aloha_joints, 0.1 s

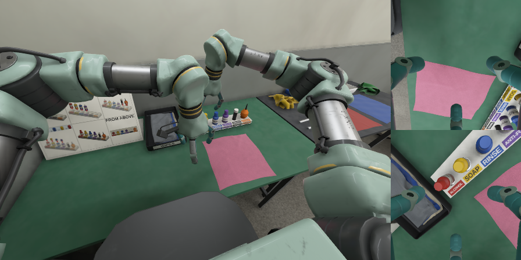R joints 103 41 -87 94 -123 110 4, 567 -211 186, 22 7 -97, -94 -25 -23, 89, tips 0 -52 147, 46 27 147, -45 26 147. L joints 110 0 -93 100 -101 95 110, 380 -111 156, 1 -8 -100, 76 65 -5, 88, tips 0 52 147, 45 -27 147, -46 -26 146. Torso joints 266. Base. Head -17 43. Camera 105 -26 506, 70 -22 -69, -30 -96 0
[1.913, 0.005, -1.619, 1.745, -1.764, 1.662, 1.923, 0.62, 0.000, 0.052, 0.147, 0.045, -0.027, 0.147, -0.046, -0.026, 0.146, 1.800, 0.708, -1.512, 1.645, -2.145, 1.915, 0.068, 0.63, 0.000, -0.052, 0.147, 0.046, 0.027, 0.147, -0.045, 0.026, 0.147, 0.266, 0.000, 0.000, 0.000, -0.300, 0.750]

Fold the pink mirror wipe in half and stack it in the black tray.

[1.912, -0.023, -1.610, 1.741, -1.759, 1.664, 1.932, 0.62, 0.000, 0.052, 0.147, 0.045, -0.026, 0.147, -0.045, -0.026, 0.146, 1.782, 0.719, -1.486, 1.671, -2.132, 1.959, 0.227, 0.62, 0.000, -0.053, 0.147, 0.045, 0.026, 0.147, -0.044, 0.026, 0.147, 0.266, 0.000, 0.000, 0.000, -0.302, 0.750]
